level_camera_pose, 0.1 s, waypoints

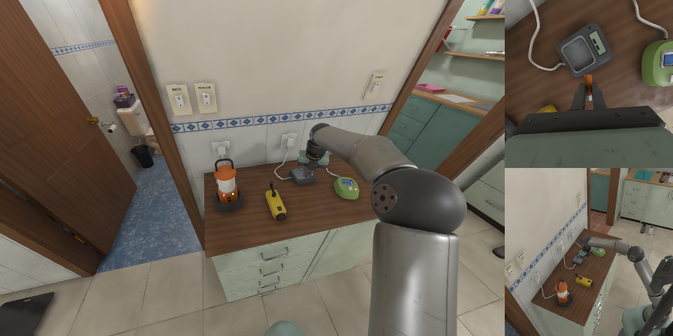R 244 499 556, 5 98 20, 98 0 -21, 13. Base. Camera 1439, 0 64 77, 100 0 0
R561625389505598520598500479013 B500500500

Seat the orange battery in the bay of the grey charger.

R560625395502598521600500494000
